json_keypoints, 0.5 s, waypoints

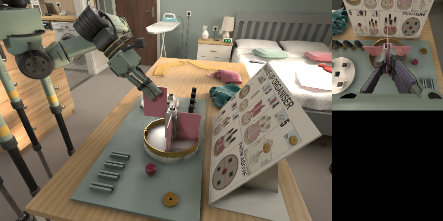R 719 -90 209, 68 1 -74, 1 -100 0, 3. Base. Camera 860 -587 458, -17 84 -52, 98 21 1
{"arm": {"points": [638.1, -90.9, 297.3, 719.3, -78.2, 209.1, 719.7, -101.1, 209.0]}, "base": [0.0, 0.0, 0.000]}

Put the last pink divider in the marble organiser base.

{"arm": {"points": [640.5, -90.6, 242.1, 721.7, -79.4, 153.9, 722.0, -99.4, 153.9]}}
